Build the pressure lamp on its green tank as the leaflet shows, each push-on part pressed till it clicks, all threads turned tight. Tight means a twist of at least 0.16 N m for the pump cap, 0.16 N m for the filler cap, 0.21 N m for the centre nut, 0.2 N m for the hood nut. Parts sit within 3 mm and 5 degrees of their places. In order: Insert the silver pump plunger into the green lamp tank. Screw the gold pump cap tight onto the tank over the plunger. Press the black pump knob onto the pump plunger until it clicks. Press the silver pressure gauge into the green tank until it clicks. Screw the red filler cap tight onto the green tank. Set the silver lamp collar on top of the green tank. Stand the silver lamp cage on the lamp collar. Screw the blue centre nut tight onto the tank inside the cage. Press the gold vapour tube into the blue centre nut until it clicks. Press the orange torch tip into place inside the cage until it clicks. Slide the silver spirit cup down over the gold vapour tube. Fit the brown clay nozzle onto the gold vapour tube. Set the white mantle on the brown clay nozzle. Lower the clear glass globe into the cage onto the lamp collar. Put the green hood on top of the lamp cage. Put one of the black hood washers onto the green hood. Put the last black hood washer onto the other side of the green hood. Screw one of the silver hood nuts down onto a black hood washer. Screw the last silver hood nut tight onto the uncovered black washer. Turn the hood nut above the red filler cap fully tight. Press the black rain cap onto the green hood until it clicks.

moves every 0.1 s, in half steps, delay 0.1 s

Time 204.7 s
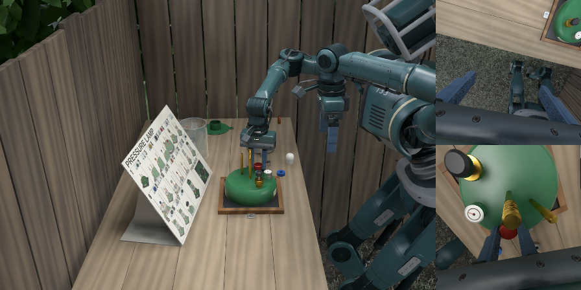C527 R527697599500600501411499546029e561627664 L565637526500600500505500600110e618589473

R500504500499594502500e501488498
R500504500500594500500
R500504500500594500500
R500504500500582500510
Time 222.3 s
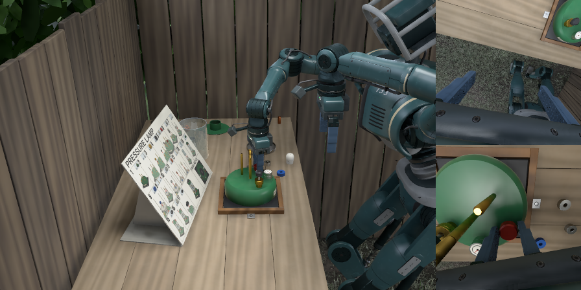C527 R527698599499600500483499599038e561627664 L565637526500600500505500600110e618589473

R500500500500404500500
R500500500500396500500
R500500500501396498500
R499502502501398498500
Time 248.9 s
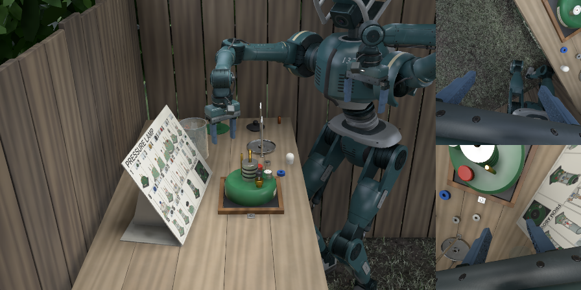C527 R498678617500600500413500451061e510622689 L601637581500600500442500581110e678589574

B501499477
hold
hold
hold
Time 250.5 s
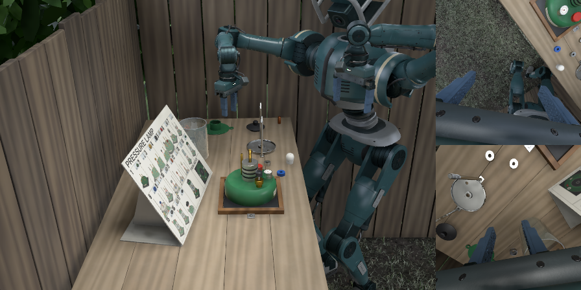C527 R507672660499600499443499418046e507621734 L595637583500600500446500584110e669589570

R584544544501464498500
R589550538500464500500
R587558534500464500500
R583566530501468498500
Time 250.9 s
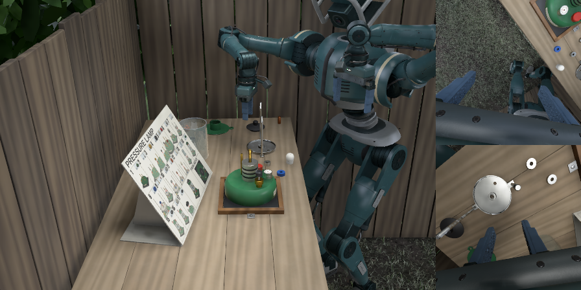C527 R525682669499600499468499405046e508624743 L595637583500600500446500584110e669589570

R559582522501478498500
R533594513501488498500
R514590505e495538486
R504574501500498500500
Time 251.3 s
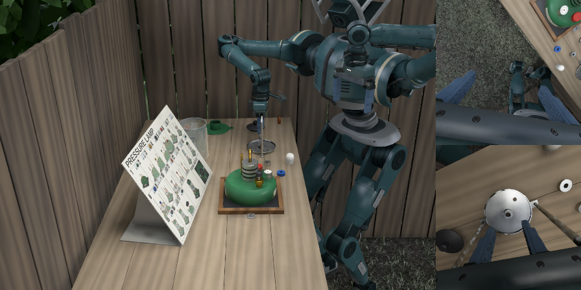C527 R536700674500600500482500402046e507632743 L595637583500600500446500584110e669589570

R501540498
R500514500
hold
hold
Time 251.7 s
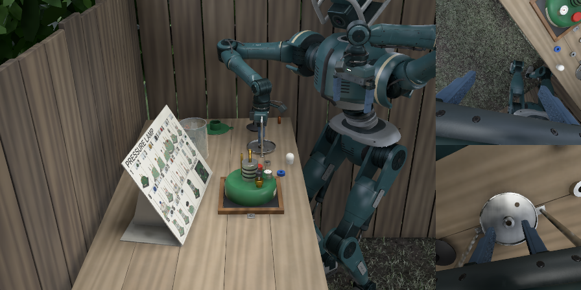C527 R536708673500600500483500402046e507636741 L595637583500600500446500584110e669589570

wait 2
R500518500498500499487
R498538499
R499540502
R500528500
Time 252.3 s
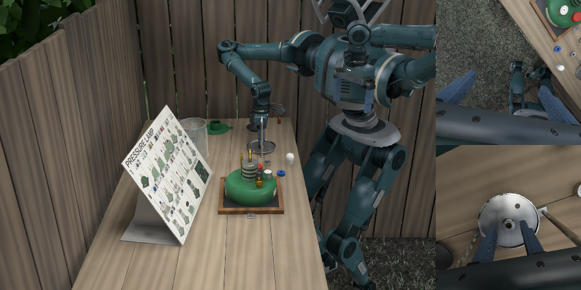C527 R536712673500600499482499402036e507638741 L595637583500600500446500584110e669589570

R500514500
R500504500
hold
R500500500500500500479
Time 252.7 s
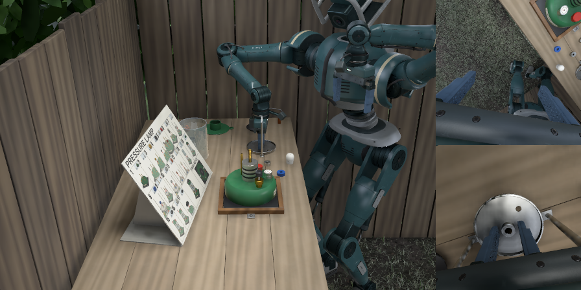C527 R536716673500600499482499402033e507640740 L595637583500600500446500584110e669589570

hold
hold
hold
hold
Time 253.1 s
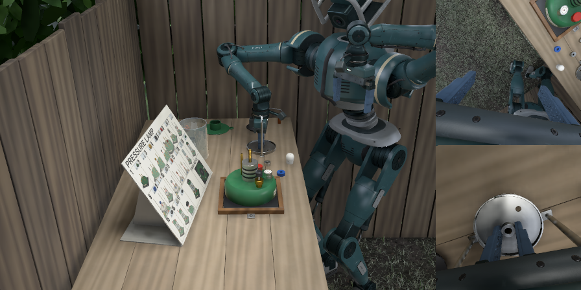C527 R536716673500600499482499402023e507640740 L595637583500600500446500584110e669589570

hold
R500468500
R500436500
R500424500
R500432500
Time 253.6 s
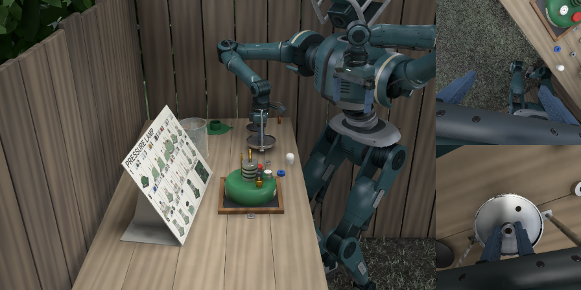C527 R536707673500600499482499402023e507637742 L595637583500600500446500584110e669589570

R500458500
hold
hold
hold
hold
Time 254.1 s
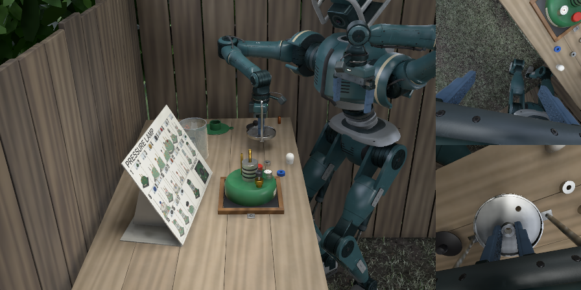C527 R536700673500600499482499402023e507633743 L595637583500600500446500584110e669589570

hold
B503504500
B507510500
B512517500
B516524500
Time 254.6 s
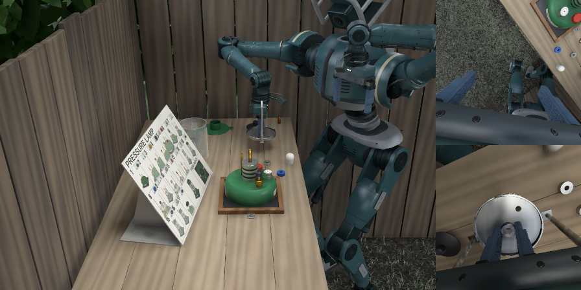C527 R536700670500600499482499402023e507633738 L595637580500600500446500584110e669589566

B520529500
B523532500
B524533501
B524533501
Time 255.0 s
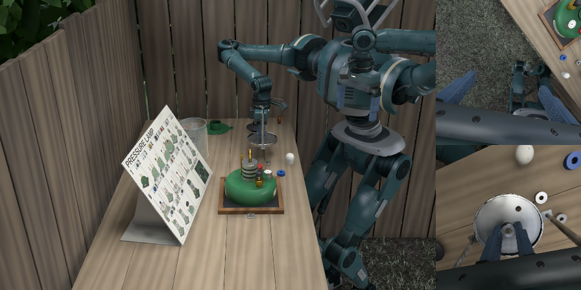C527 R535700657500600499482499402023e506633726 L594637566500600500446500584110e668589554

B522532500
B520529500
B516524500
B512517500
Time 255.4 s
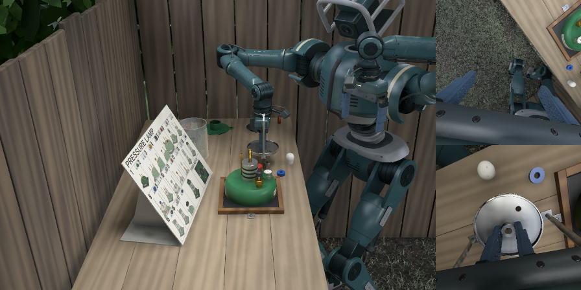C527 R535700640500600499483499402023e506633709 L594637549500600500446500584110e668589537

B508511500
hold
hold
hold
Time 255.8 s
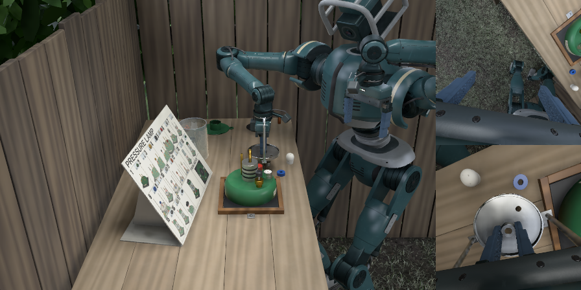C527 R534700633500600499483499402023e505633702 L594638542500600500446500584110e667589530

hold
hold
hold
hold
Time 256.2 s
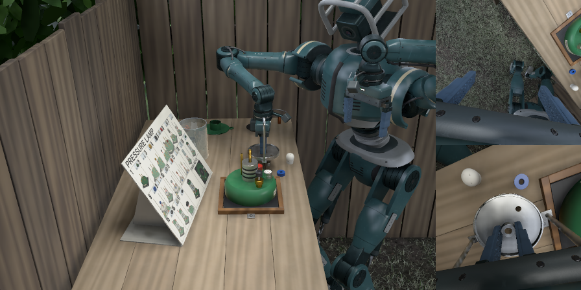C527 R534700634500600499483499402023e506633703 L594637543500600500446500584110e667589531

R498484496500510500500
R497472490500520500500
R497468485500528500500
R495472481500532500500
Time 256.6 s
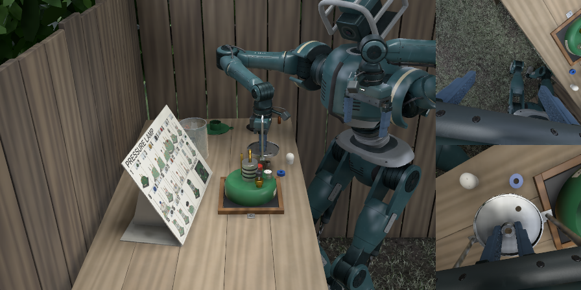C527 R534696632500600499473499404023e505632702 L594637543500600500446500584110e667589531

R495474481500536500500
R493476482500536500500
R493476482500536500500
R495474481500536500500
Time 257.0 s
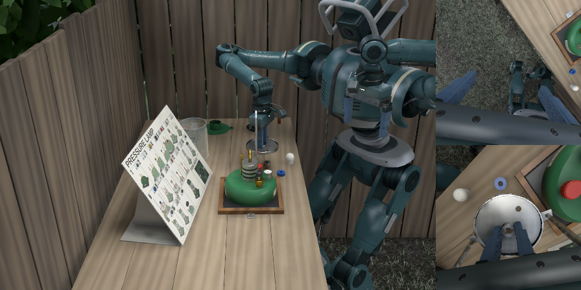C527 R533691628500600499449499414023e505630699 L594637543500600500446500584110e667589531

R493474480500536500500
R495476481500536500500
R493474482500536500500
R493474482500536500500e500482487
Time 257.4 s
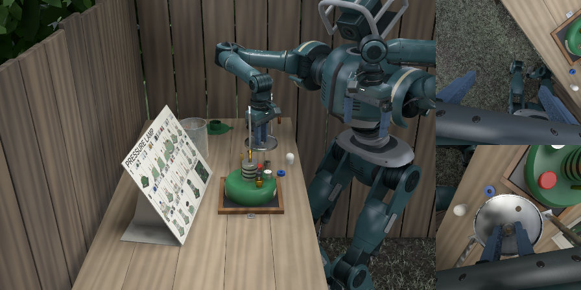C527 R531686624500600499427499432023e504627695 L594637543500600500446500584110e667589531

R495474481499536502500e502478481
R495476481499536502500e501480486
R495476481500536500500
R493476482500536500500
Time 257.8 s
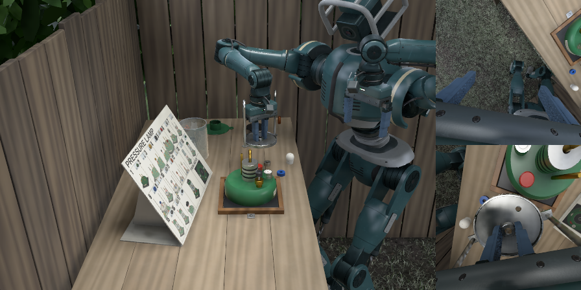C527 R530681620499600499411499454023e505623692 L594637543500600500446500584110e667589531

R492474481500536500500
R495474481500536500500
R495478481500534500500
R495480481500534500500
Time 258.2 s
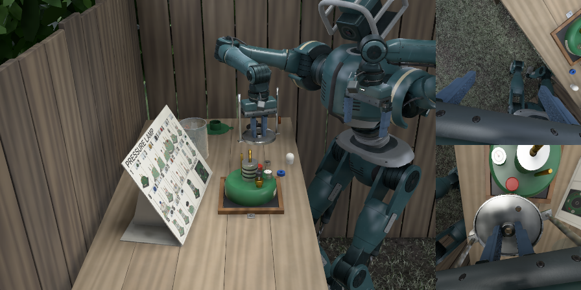C527 R529675615499600499401499483023e505620687 L594637543500600500446500584110e667589531

R495480481500536500500
R493482482500536500500
R493484482500536500500
R493486482500536500500
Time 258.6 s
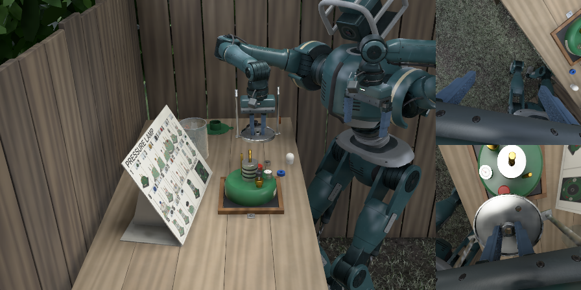C527 R528672612499600499400499507023e505618685 L594637543500600500446500584110e667589531

R495488481499536502500
R495488481499536502500e505484484
R495490481500536500500e505484484
R495490481500536500500e503488482
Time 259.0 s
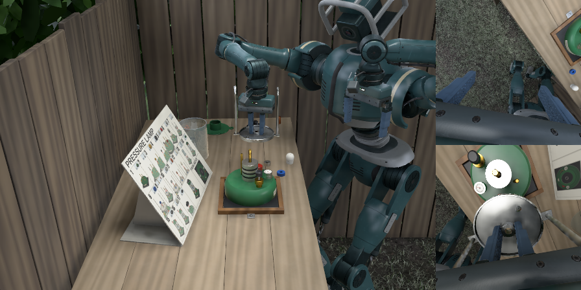C527 R526669608499600499406499534023e506615681 L594637543500600500446500584110e667589531

R493492482500536500500e503492482
R493492482500536500500e504490485
R493494482500536500500
R493494480500536500500
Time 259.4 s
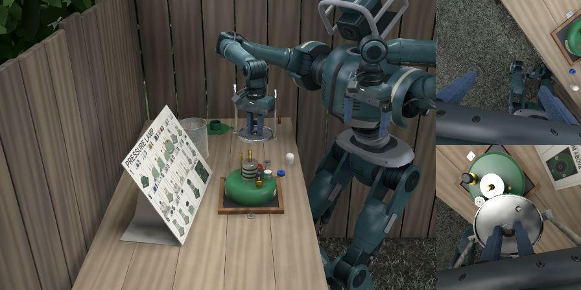C527 R525668603499600500421499561023e507612677 L594637543500600500446500584110e667589531

R495494481500536500500
R495494481500536500500
R495496481500536500500
R493496482500536500500
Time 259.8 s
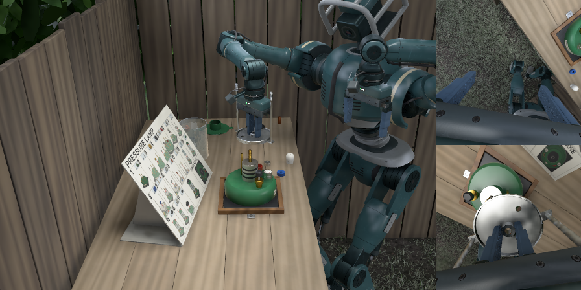C527 R524667599499600500440499580023e508611673 L594637543500600500446500584110e667589530

R493496482499536502500
R495496481499536502500
R495496481500536500500
R493496482500536500500
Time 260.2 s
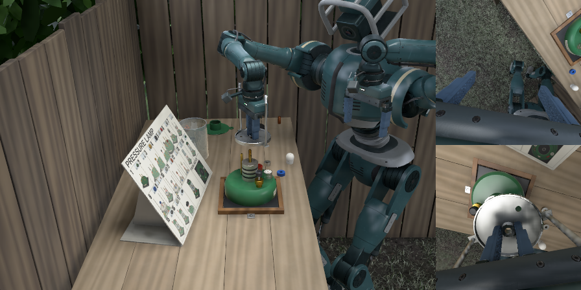C527 R523666595499600500461500592023e509610670 L594637543500600500446500584110e667589530

R493496482500536500500
R495498481500536500500
R495498481500536500500
R493496482500536500500
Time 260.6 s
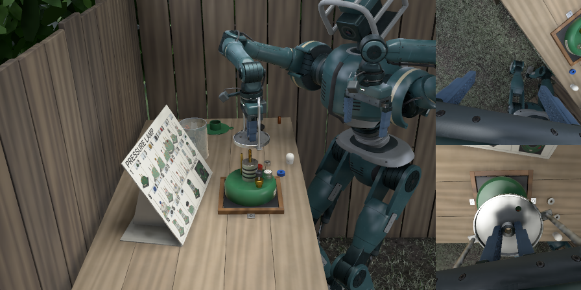C527 R521666591499600500488500599023e510609666 L594637543500600500446500584110e667589531

R493496482500534500500
R495502484500532500500
R497516488500524500500
R498526493500516500500
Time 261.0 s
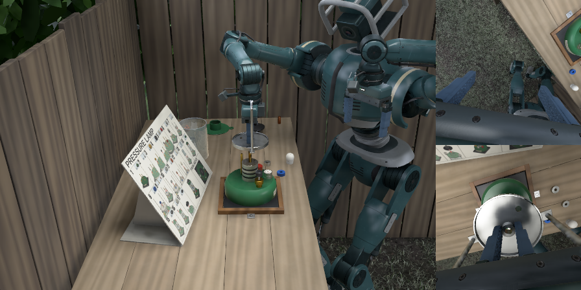C527 R520666588499600501513500599023e511609663 L594637543500600500446500584110e667589531

R500518497
hold
hold
R500498500
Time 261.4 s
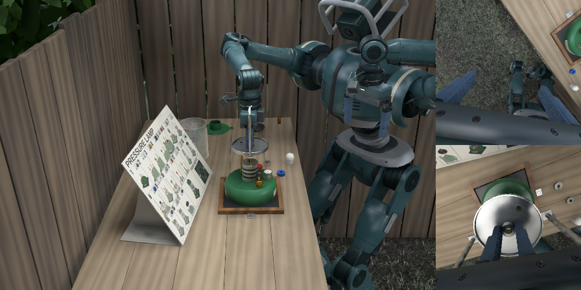C527 R520670587499600501518500598023e511610662 L594637543500600500446500584110e667589530

hold
R500502500499500502500
R500506500
R500508500
R500508500
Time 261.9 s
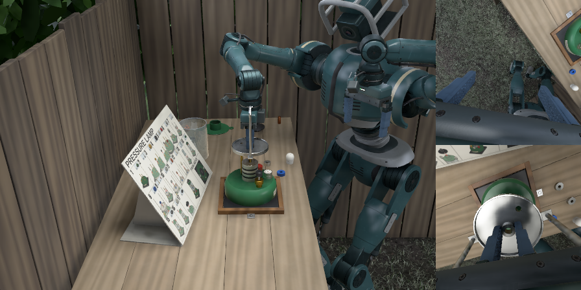C527 R520671587499600500517500598023e511610662 L594637543500600500446500584110e667589530

R500506500
R500506500e501498498
R500508500e502496497
R500508500
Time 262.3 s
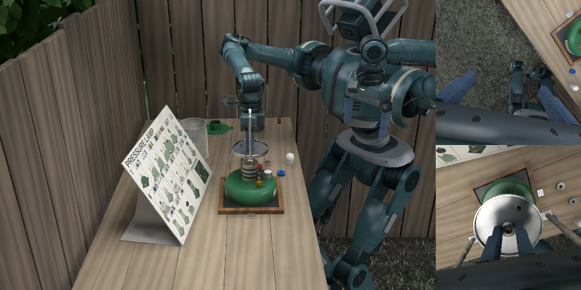C527 R520673587499600500518500598023e510611662 L594637543500600500446500584110e667589530

hold
hold
hold
R500514500
R500526500
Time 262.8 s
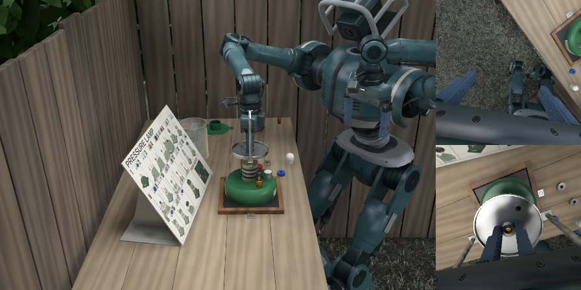C527 R520674587499600500517500598023e511611662 L594637543500600500446500584110e667589531

R500528500
R500520500
R502516501
R502516501
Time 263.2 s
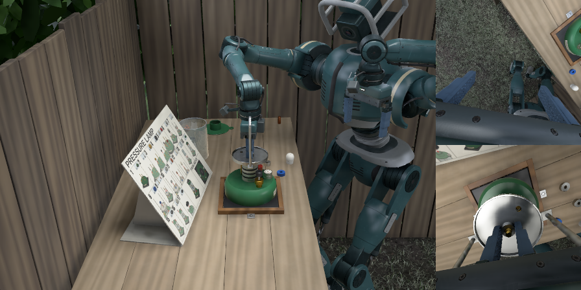C527 R520679587499600500517500598023e510613661 L594637543500600500446500584110e667589531

R500516500
R500514500
R500508500
hold
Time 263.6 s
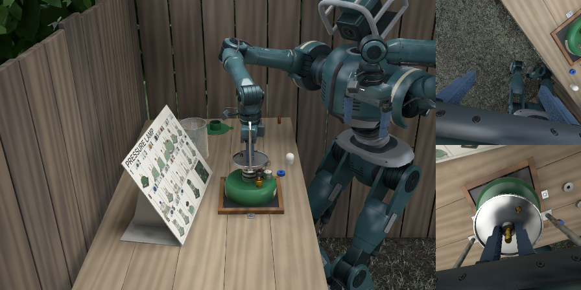C527 R520683587499600500517500598023e509615661 L594637543500600500446500584110e667589531

hold
R500500500500500500510
hold
hold
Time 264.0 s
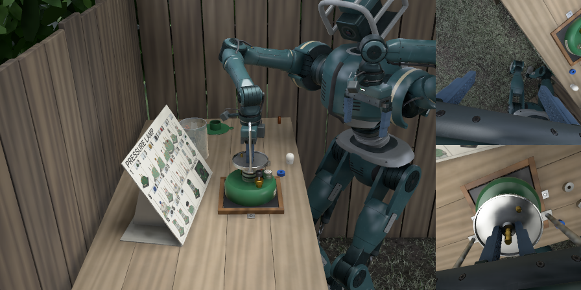C527 R520683587499600500517500598033e509615661 L594637543500600500446500584110e667589531

hold
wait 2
R500468500
R500434500
R501408498
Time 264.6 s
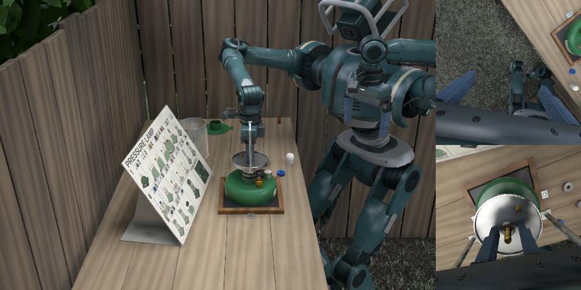C527 R520681587499600500517500598033e510614661 L594637543500600500446500584110e667589531

R506402499500498500500
R529414495500492500500
R554440491500484500518
R575488487500478500500
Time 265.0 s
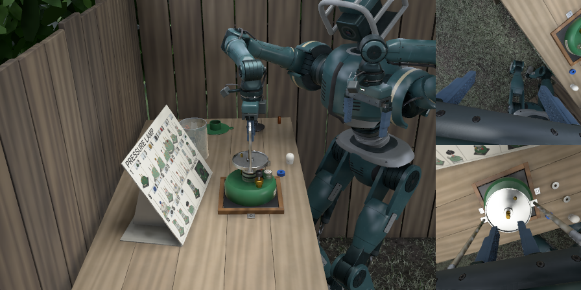C527 R522661586499600500515501599033e513606662 L594637543500600500446500584110e667589531

R587532486500474500500
R588556487501474498500
R586560490501474498500
R582568502500470500500
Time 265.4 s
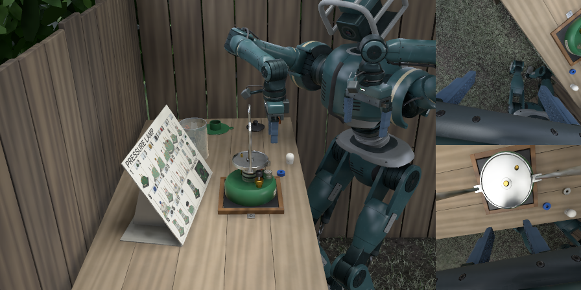C527 R540664584499600500497500600051e515605655 L594637543500600500446500584110e667589531

R569574518500468500500
R548574539498466499500
R529576557500466497500e481526518
R508572572501468498500
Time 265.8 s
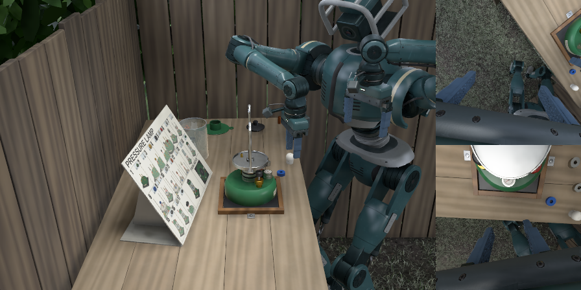C527 R555680588499600499473500596051e515611651 L594637543500600500446500584110e667589531

R492566580500470500500
R481560584500474500500
R476556585500474500500
R477556583501476498500
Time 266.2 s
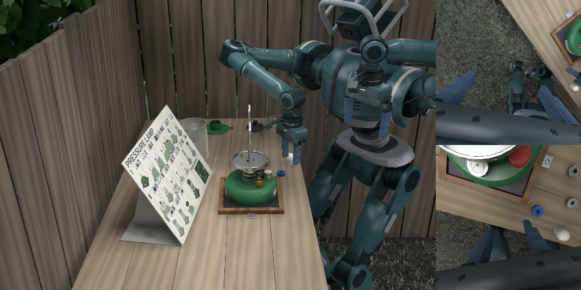C527 R554694604499600499453501588051e509617661 L594637543500600500446500584110e668589530

R480554575501478498500
R487552550502484501500
R493548522
R498528506
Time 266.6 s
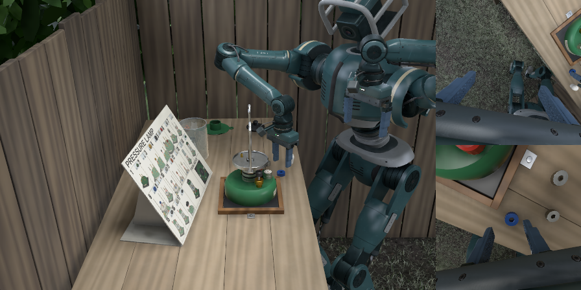C527 R550706620500600499439501579051e505623674 L594637543500600500446500584110e668589530

R499508502500500500500
R500500500
hold
R498502499500500500487
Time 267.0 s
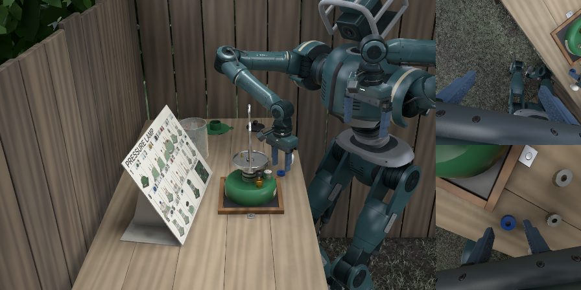C527 R549710620500600499438500579051e504626674 L594637543500600500446500584110e668589530

R498516499e502502491
R498532499
R500532500
R500524500
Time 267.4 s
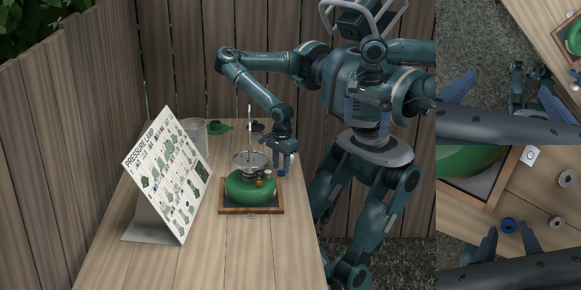C527 R549714620500600499438500579038e504628672 L594637543500600500446500584110e667589530

R500512500
hold
hold
R500500500500500500479
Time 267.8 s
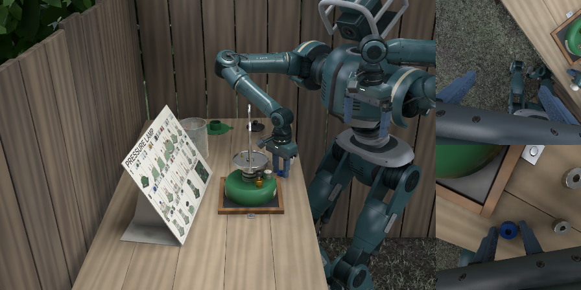C527 R549717620500600499438501579038e504629672 L594637543500600500446500584110e667589530

hold
hold
hold
hold
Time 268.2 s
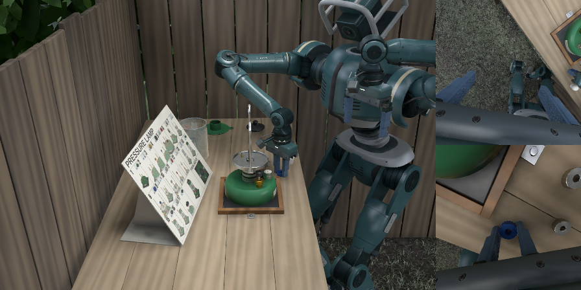C527 R549717620500600499438500579028e504629672 L594637543500600500446500584110e667589530

hold
R500468500
R500434500
R500408500
R500398500e511436526
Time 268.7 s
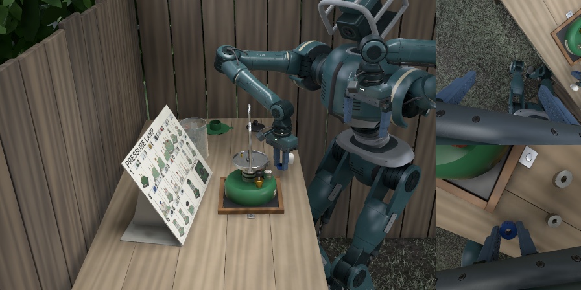C527 R549707620500600499438501579028e504625674 L594637543500600500446500584110e667589530

R500392500
R500390500
R500392497
R499394494500498500500
